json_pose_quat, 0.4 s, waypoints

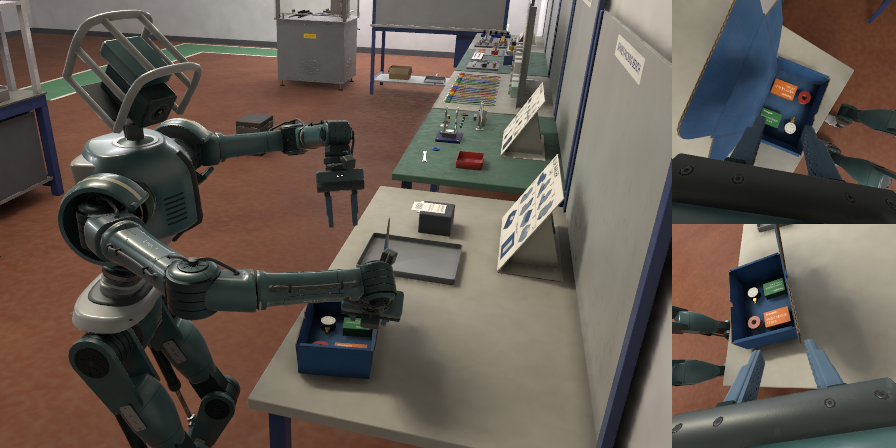R 570 -213 228, -7 65 -76, 100 1 -9, 50. L 489 57 309, 13 -40 -91, -98 -17 -7, 45. Base. Camera 606 -1228 903, -9 90 -42, 99 11 1
{"right": {"position": [0.570, -0.213, 0.228], "rotation": [0.274, -0.672, -0.654, -0.211], "gripper": 0.050}, "left": {"position": [0.489, 0.057, 0.309], "rotation": [0.112, 0.743, -0.633, 0.184], "gripper": 0.045}, "base": [0.000, 0.000, 0.000]}

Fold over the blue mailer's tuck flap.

{"right": {"position": [0.589, -0.177, 0.212], "rotation": [0.277, -0.675, -0.651, -0.208], "gripper": 0.039}, "left": {"position": [0.552, 0.056, 0.331], "rotation": [0.109, 0.685, -0.691, 0.204]}}
